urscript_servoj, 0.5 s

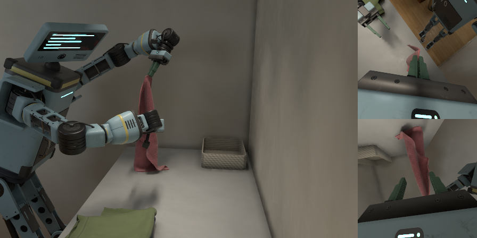R joints 92 41 -66 83 136 -67 -71, 533 -93 270, -15 92 -37, -99 -16 -1, 60. L joints 144 21 -108 49 -28 115 -99, 507 156 484, -41 -37 -83, -66 75 -1, 3. Torso joints 452. Base. Camera 746 -1897 682, -5 98 -20, 100 5 3
servoj([1.5972, 0.7144, -1.1593, 1.4539, 2.3716, -1.1689, -1.2337]) # right
rq_move(115) # right
servoj([2.5191, 0.3656, -1.8804, 0.8634, -0.4931, 2.0019, -1.7274]) # left
rq_move(249) # left
set_torso([0.452])
set_base([0.000, 0.000, 0.0000])

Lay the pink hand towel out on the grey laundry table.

servoj([1.5688, 0.7226, -1.1576, 1.5322, 2.3593, -1.1156, -1.2086]) # right
rq_move(122) # right
servoj([2.5196, 0.3663, -1.8799, 0.8645, -0.4930, 2.0030, -1.7289]) # left
rq_move(255) # left
